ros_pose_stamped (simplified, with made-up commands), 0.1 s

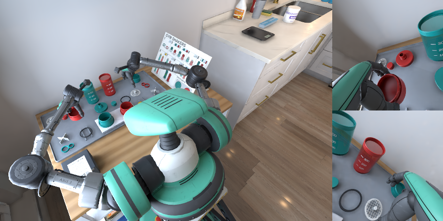R 686 -121 116, -1 -1 -100, 100 2 -1, 90, tips 15 -6 124, 24 99 125, 6 99 125, -10 40 66, -22 39 60. L 653 231 103, 1 -1 -100, -85 -53 -1, 65, tips 15 -7 125, 24 -87 126, 6 -87 125, -10 -42 56, -22 -42 51. Base. Camera -116 193 786, 53 -39 -75, -61 -79 -2
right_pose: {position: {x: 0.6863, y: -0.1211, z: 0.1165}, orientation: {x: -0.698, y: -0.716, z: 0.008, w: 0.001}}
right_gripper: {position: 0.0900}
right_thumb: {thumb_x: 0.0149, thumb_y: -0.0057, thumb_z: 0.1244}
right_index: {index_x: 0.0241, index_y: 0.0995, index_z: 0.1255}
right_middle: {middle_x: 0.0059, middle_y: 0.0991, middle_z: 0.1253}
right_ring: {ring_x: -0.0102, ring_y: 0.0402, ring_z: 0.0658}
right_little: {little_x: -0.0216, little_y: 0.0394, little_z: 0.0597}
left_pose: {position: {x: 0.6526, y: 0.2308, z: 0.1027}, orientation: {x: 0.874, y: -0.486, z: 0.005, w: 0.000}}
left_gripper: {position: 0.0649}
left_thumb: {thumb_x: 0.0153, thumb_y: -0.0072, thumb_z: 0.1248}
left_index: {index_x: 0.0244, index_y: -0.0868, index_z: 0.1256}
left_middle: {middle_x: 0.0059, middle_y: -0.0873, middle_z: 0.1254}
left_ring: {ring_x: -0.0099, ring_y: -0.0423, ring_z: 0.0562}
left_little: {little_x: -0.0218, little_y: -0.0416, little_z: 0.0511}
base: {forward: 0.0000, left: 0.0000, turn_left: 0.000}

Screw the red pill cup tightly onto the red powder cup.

right_pose: {position: {x: 0.7262, y: -0.1564, z: 0.1028}, orientation: {x: -0.666, y: -0.746, z: 0.004, w: 0.004}}
right_gripper: {position: 0.0896}
right_thumb: {thumb_x: 0.0150, thumb_y: -0.0057, thumb_z: 0.1244}
right_middle: {middle_x: 0.0059, middle_y: 0.0993, middle_z: 0.1253}
right_ring: {ring_x: -0.0103, ring_y: 0.0404, ring_z: 0.0653}
right_little: {little_x: -0.0212, little_y: 0.0395, little_z: 0.0594}
left_pose: {position: {x: 0.6357, y: 0.1786, z: 0.1132}, orientation: {x: 0.876, y: -0.483, z: 0.002, w: 0.004}}
left_gripper: {position: 0.0499}
left_thumb: {thumb_x: 0.0170, thumb_y: -0.0400, thumb_z: 0.1197}
left_index: {index_x: 0.0229, index_y: -0.0708, index_z: 0.1246}
left_middle: {middle_x: 0.0058, middle_y: -0.0697, middle_z: 0.1223}
left_ring: {ring_x: -0.0102, ring_y: -0.0417, ring_z: 0.0562}
left_little: {little_x: -0.0213, little_y: -0.0412, little_z: 0.0515}
base: {forward: -0.0001, left: 0.0001, turn_left: 0.000}
